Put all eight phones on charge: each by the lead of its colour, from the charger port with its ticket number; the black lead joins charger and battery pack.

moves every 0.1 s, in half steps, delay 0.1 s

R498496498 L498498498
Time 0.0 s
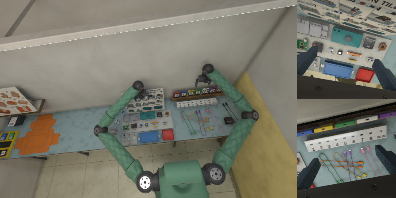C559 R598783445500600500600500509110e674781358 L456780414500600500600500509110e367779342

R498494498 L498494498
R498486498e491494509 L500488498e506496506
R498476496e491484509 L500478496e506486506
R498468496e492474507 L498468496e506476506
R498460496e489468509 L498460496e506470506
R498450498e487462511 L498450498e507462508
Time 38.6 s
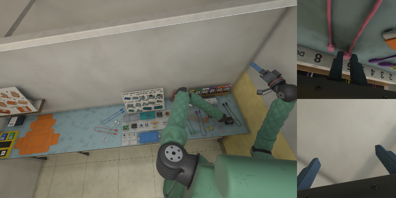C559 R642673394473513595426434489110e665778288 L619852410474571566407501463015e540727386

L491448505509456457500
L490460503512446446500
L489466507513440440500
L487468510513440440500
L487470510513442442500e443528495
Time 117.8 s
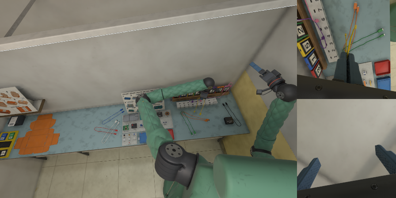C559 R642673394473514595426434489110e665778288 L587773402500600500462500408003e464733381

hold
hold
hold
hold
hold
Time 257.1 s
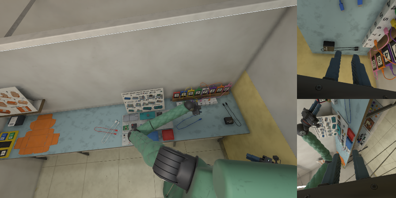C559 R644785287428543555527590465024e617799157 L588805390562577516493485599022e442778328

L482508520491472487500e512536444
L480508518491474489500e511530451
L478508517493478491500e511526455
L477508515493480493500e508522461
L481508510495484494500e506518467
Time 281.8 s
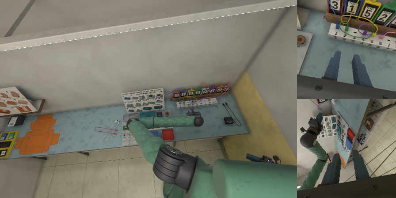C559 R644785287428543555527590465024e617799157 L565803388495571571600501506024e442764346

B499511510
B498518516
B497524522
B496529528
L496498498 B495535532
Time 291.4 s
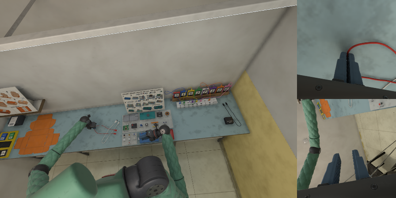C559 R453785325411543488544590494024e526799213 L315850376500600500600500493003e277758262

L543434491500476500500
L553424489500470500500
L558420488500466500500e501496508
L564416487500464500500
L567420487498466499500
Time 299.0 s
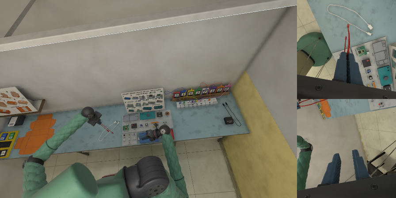C559 R453785325411543488544590494024e526799213 L365777359500600500549500587003e273743276

L503482497500538500500
L504480495500546500500
L504480495500552500500
L505478494500556500500e490468512
L506478492500558500500
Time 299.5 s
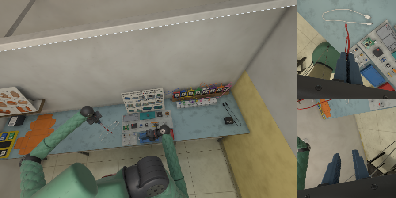C559 R453785325411543488544590494024e526799213 L365773359500600500580500559003e271738278

L506480492500558500500
L508482491498554499500
L508482491500548500500
L508486493500542500500
L508490493500536500500
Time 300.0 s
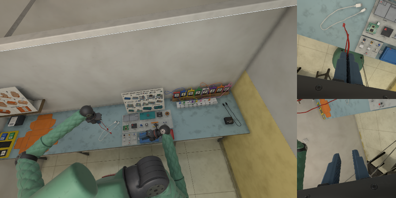C559 R453785325411543488544590494024e526799213 L367768357500600500599500513003e269731281

L505490494500530500500
L505492494500522500500
L505496494500516500500
L504498495500510500500
hold
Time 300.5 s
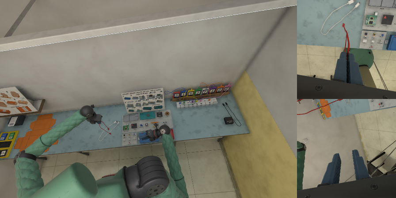C559 R453785325411543488544590494024e526799213 L368767356500600500600500491003e269728282

L503496497500502500500
hold
hold
L500498497
hold
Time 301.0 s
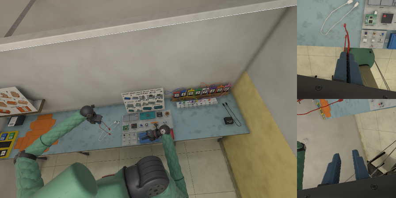C559 R453785325411543488544590494024e526799213 L369767356500600500599500489003e269728282

hold
hold
L500498497
hold
hold
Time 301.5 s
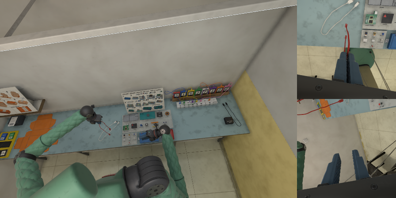C559 R453785325411543488544590494024e526799213 L368767356500600500599500489003e269728282

hold
hold
hold
B500496496
B501490490
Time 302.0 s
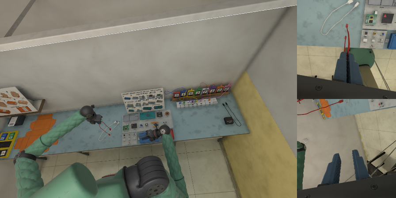C559 R453785325411543488544590494024e526799213 L368767356500600500599500489003e269728282

B502483485
B502477479
B502471472
B503466467
B503459462
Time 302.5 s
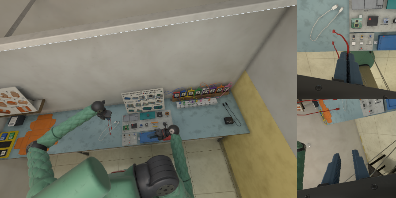C559 R473785328410543495543590490024e535799211 L391767366500600500598500481003e283728297

B503454457
B503451453
B504448451
B504443447
B503441445
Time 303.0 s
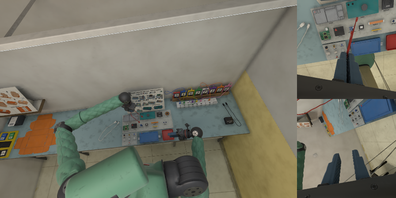C559 R511785329410543508541590484024e556799204 L435767379500600500594500466003e321728330

B503440443
B504438441
B504438441
B503438442
B503439442
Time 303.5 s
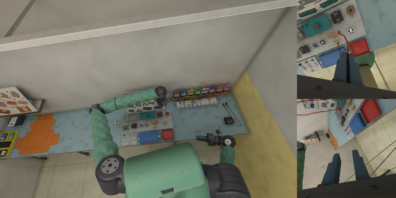C559 R569785320415543529536590475024e581799190 L507767387500600500584500445003e378728362

B503443446
B503445448
B503449452
B503452455
B503455459
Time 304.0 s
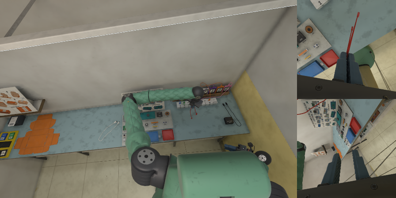C559 R615785302422543545531590468024e602799171 L568767379500600500571500430003e438728381

B503462464
B503468469
B502473474
B502479480
B502485486
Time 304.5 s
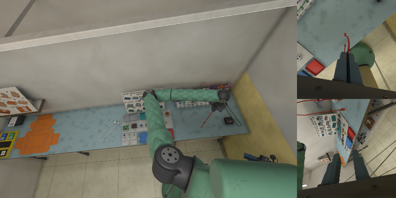C559 R640785288427543554527590465024e613799158 L602767370499600500563500422003e477728387

B501492493
hold
hold
hold
hold
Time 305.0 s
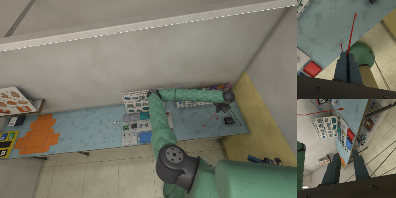C559 R645785285429543556526590464024e615799155 L609767367500600500561500421003e486728388

hold
hold
hold
hold
hold
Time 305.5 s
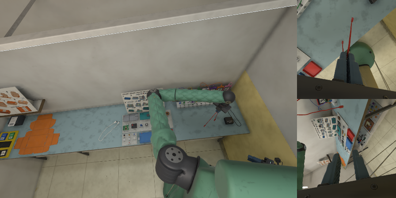C559 R646785285429543556526590464024e615799155 L609767367500600500561500421003e486728388

L500498500
L504498501
L511498505500496500500
L517498508500492500500
L526500515500488500500
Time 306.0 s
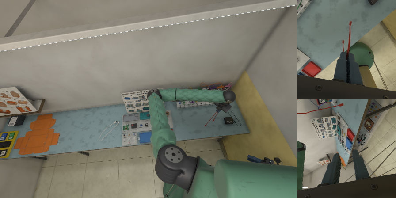C559 R645785285429543556526590464024e615799155 L610767368500600500562500421003e487728388

L535500520500482500500
L545500524502474500500
L554502531502468500500
L563504536500460500500
L572506543500454498500
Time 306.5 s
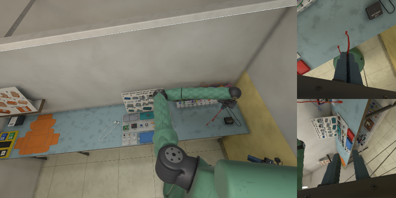C559 R645785285429543556526590464024e615799155 L623768376499600500579500438003e498731388

L581510550502450498500
L584514554502450500500e584506493
L580520556502450500500e582506492
L567526554502456498500e569510489
L549534550502460498500
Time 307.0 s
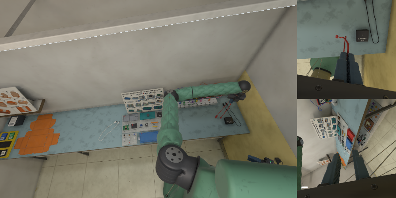C559 R646785285429543556526590464024e615799155 L644773390499600499598501480003e518733387

L526538543502468498500
L503542536502476498500
L484546530502482500500
L465550525502488500500
L448556517500494500500
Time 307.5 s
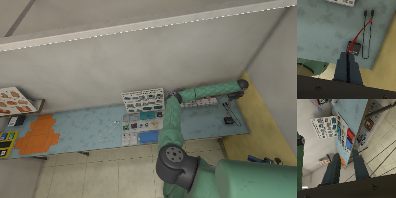C559 R645785285429543556526590464024e615799155 L648785401500600500600500504003e524738383

L427562509e439524494
L414564503e424522492
L401568497e412526487
L398568493e411526483
L400572493e413526481
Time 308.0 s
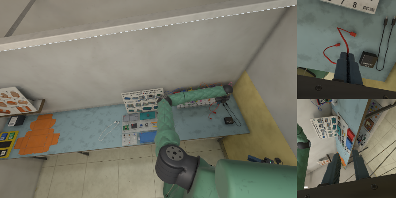C559 R645785285429543556526590464024e615799155 L626803402500600500600500506003e505745381

L404574494e421522478
L408578494e424522475
L410582493e428520473
L412586493e434520472
L416582493e440516473
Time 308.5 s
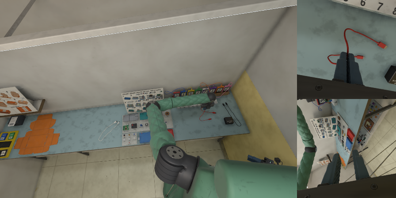C559 R645785285429543556526590464024e615799155 L601825401500600499600500506003e482751375

L421580494e446516473
L431570495e457514475
L441562493e465512478
L447554495e471510481
L457546495e478508485
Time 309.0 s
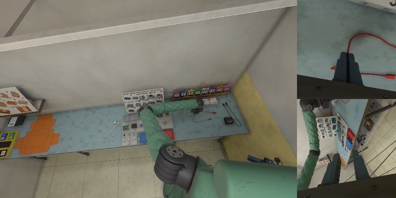C559 R645785285429543556526590464024e615799155 L582845400500600499600500506003e467754368

L465538496
L473528495
L481518496
L490510497
L496504497
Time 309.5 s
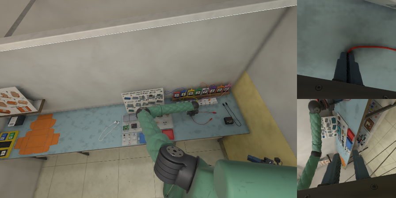C559 R645785285429543556526590464024e615799155 L574854399500600499600500506003e461756364

hold
hold
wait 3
L504496498
L506496497
hold
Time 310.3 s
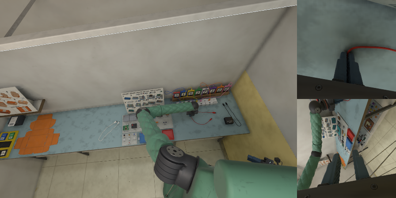C559 R645785285429543556526590464024e615799155 L574855399500600499600500506003e461756364

hold
hold
L500496498500498500519
hold
hold
hold
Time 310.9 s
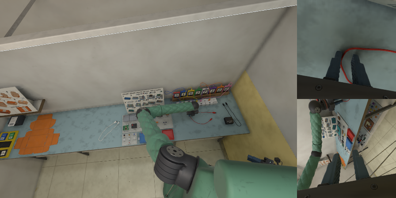C559 R645785285429543556526590464024e615799155 L574855399500600499600500507022e462756364

L502498498
hold
hold
hold
L500484498
L502466498
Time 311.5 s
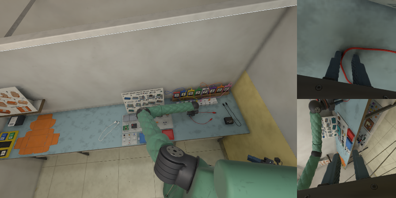C559 R645785285429543556526590464024e615799155 L575855399500600499600500507022e462756364

L508440499
L518420500500498498500e501474520
L541412505495488495500
L562416508488474487504
L573442507477454481500
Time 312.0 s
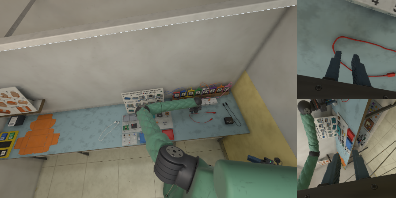C559 R645785285429543556526590464024e615799155 L579839400502600498599498511022e461752367

L580466508470438474503
L584488507466432470500e533544478
L582498508468430468500e531548472
L586506507467428466500
L584514507468430468500
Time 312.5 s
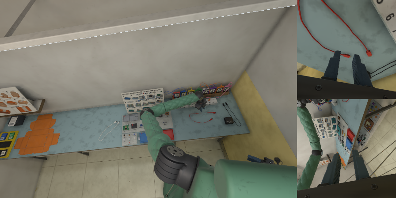C559 R645785285429543556526590464024e615799155 L603831403536591481572486568025e469760364

L582520508468430468500
L580526508470432470500
L567534506475446475505
L553540505484462482500e542542464
L534540502493478489497
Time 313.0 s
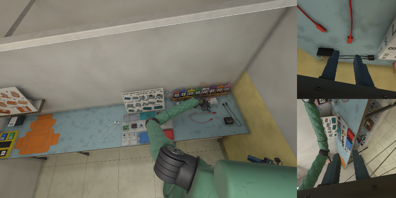C559 R645785285429543556526590464024e615799155 L623838405567573487521499598030e478777350

L514532500
L504516498
hold
hold
L498498500
hold
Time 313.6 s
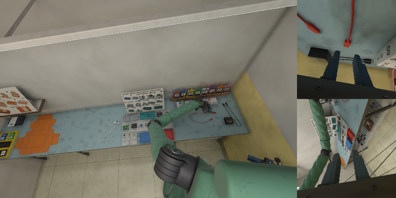C559 R645785285429543556526590464024e615799155 L626844406570571490514500599027e482781347

hold
hold
L508502497
L519508493
L531520492
L537528491498500500500
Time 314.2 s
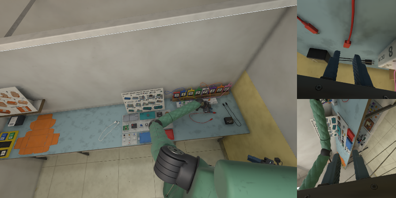C559 R645785285429543556526590464024e615799155 L629846405570571490514500599027e484781347

L531534492
L520530495500500500500
L510524497
L504514498
L500506498
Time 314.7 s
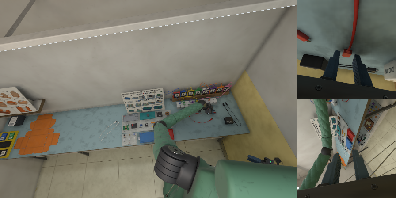C559 R645785285429543556526590464024e615799155 L636854404570571489515501599027e493784345

hold
hold
L498496498500500500473
hold
hold
hold
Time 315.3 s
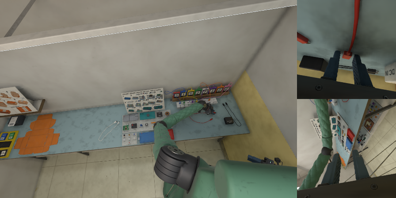C559 R645785285429543556526590464024e615799155 L636855404570571489515501599016e494784345

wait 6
L498498500
hold
hold
hold
L498484498
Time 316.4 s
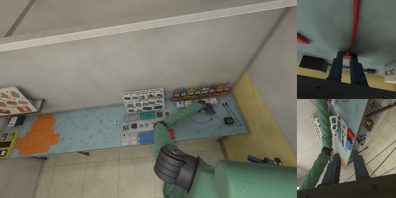C559 R645785285429543556526590464024e615799155 L635855404570571489515501599015e494784345

L492468499502500500500
L478444505507506505500e473478524
L463428507511512511500e461464539
L439428514527524525500
L421440516541536537500
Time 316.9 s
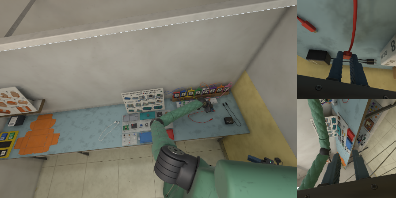C559 R645785285429543556526590464024e615799155 L631845406567574490518496598015e487780349

L416454519548542544500
L412466521551544548500
L410474522553544552500e470434550
L406478522555546551500e470436546
L406484520555546551500e468446534
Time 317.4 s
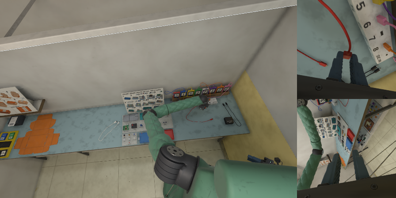C559 R645785285429543556526590464024e615799155 L606833412527595514564471571015e474763363

L406488520555546549500e469454526
L404490522555546551500e466458518
L406496524553544550500e467466512
L412514523550542546500e472476506
L423532530548538542500e480486501
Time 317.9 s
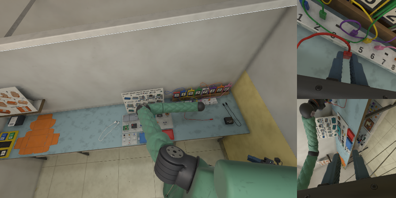C559 R645785285429543556526590464024e615799155 L581832418500584555596484524015e463750369

L456536548532524528500e502498502
L482532565516512514500e521502507
L495520559
L501506538502502502500
L500496516
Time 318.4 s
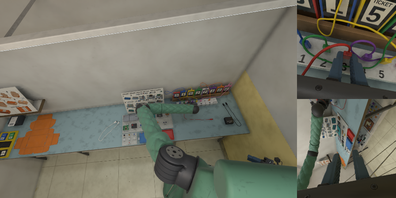C559 R645785285429543556526590464024e615799155 L572840432496570571600499507015e462748370

L500494502
hold
hold
hold
hold
L502496500
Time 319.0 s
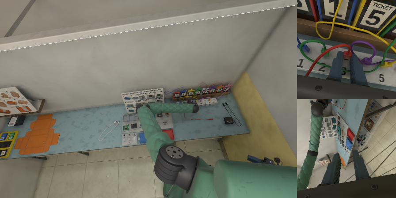C559 R645785285429543556526590464024e615799155 L572840433496570571600500506015e462748370

L504496499
hold
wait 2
L500498498
L498500498500500502500
L500502498
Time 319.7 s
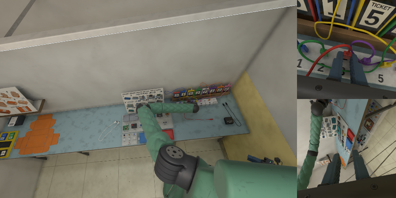C559 R645785285429543556526590464024e615799155 L572840433496570571600499506015e463748370

L500504498
L500506498
L500508498
L500510498
L500514500
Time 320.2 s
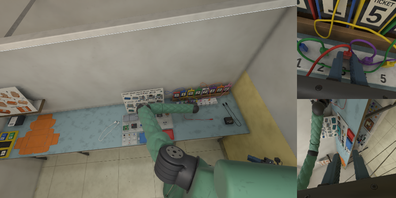C559 R645785285429543556526590464024e615799155 L572842433495570571600500506015e463749370

L500516500
L498518500
hold
L498510500
L498504498e507498505
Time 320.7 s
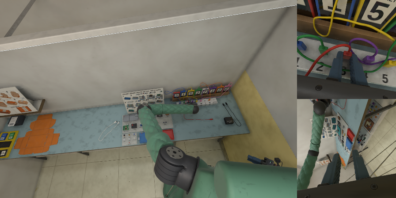C559 R645785284429543556526590464024e616799155 L572844433495569572600500506015e464750369

L498498498e505496505
L500496498e504498503
hold
hold
hold
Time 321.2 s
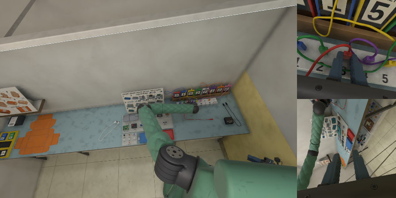C559 R645785285429543556526590464024e616799155 L572844433495570571600500506015e464750370

hold
hold
L499496496502500500514
L499496496502500500513
hold
